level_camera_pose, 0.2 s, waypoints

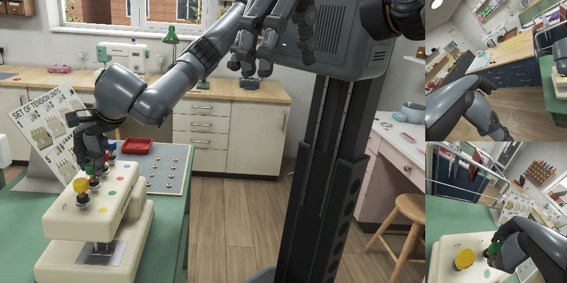R -242 346 624, 0 100 -1, -71 1 71, 25, tips 16 26 124, 25 68 125, 6 67 125, -13 42 57. L 83 56 393, 0 100 0, 78 0 62, 96, tips 17 13 122, 29 -106 123, 6 -107 125, -18 -107 121. Camera 597, 2 40 92, 100 -6 0
R440587406500600499429501571025t500500500i500500500m500500500r500500500 L521514348500600500578500562096t500500500i500500500m500500500r500500500

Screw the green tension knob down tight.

R440587406500600500419500559028t500498500i500503500m500502500
